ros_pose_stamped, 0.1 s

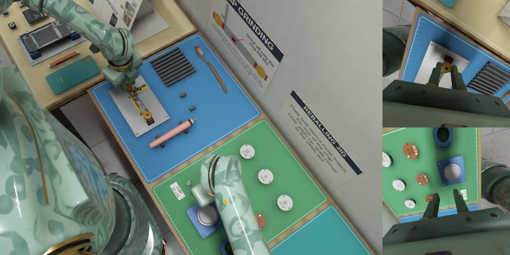R 349 -190 117, 1 0 -100, -100 0 -1, 34. L 332 240 50, 0 0 -100, 97 26 0, 24. Base. Camera 189 -283 990, 23 29 -93, 84 -55 3
right_pose: {position: {x: 0.3486, y: -0.1896, z: 0.1174}, orientation: {x: -0.706, y: 0.708, z: -0.004, w: 0.002}}
right_gripper: {position: 0.0342}
left_pose: {position: {x: 0.3321, y: 0.2396, z: 0.0503}, orientation: {x: -0.608, y: -0.794, z: -0.001, w: 0.001}}
left_gripper: {position: 0.0244}
base: {forward: 0.0000, left: 0.0000, turn_left: 0.000}

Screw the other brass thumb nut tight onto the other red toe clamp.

right_pose: {position: {x: 0.3485, y: -0.1894, z: 0.1174}, orientation: {x: -0.706, y: 0.708, z: -0.004, w: 0.002}}
left_pose: {position: {x: 0.3314, y: 0.2403, z: 0.0500}, orientation: {x: -0.608, y: -0.794, z: 0.003, w: 0.003}}
left_gripper: {position: 0.0394}
base: {forward: 0.0000, left: -0.0001, turn_left: 0.000}
